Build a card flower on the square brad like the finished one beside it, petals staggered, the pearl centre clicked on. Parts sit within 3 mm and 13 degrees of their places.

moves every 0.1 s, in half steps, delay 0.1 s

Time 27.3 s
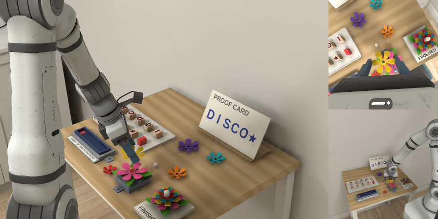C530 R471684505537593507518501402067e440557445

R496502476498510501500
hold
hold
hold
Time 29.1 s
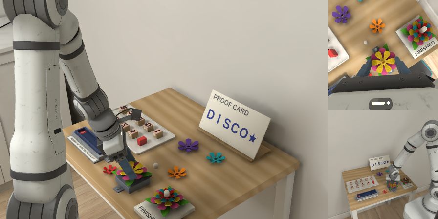C530 R471692500537593503512499401067e440558450

R500500500
hold
hold
R500488500500500500488
R507476503501498502500
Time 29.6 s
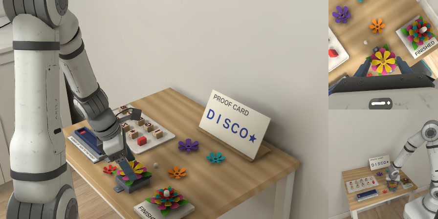C530 R471692500537593503512499401077e440558450

R541472516501494502500
R580478532499488503500
R604490540500484504500
R610498541500484504500
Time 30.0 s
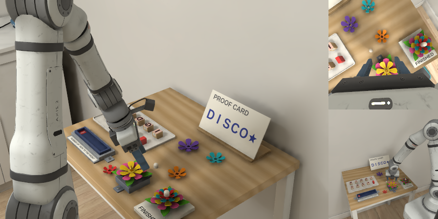C530 R482687505535594505518499402065e443558447

R610504541499484503500
R609510544499484503500
R608512542499484503500
R610514541499484503500
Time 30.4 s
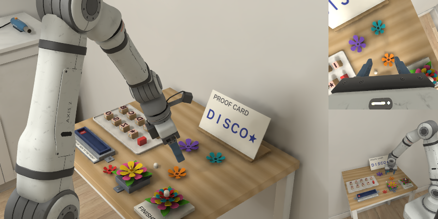C530 R504689513531595509529500404065e454562453

R608516542499484503500
R604518540499484503500
R582514531499486503500
R555510522
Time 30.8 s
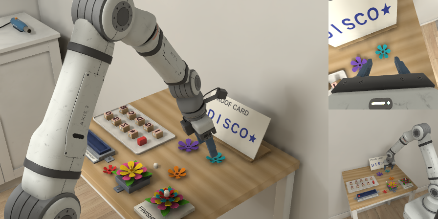C530 R526692521527596512539500408065e468569461

R526504511500496500500
hold
hold
hold
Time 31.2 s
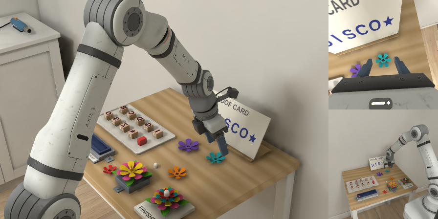C530 R531693523526596512542500409065e473573463

R498520501501498497500
R497540502
R497544502
R498530501500498500491
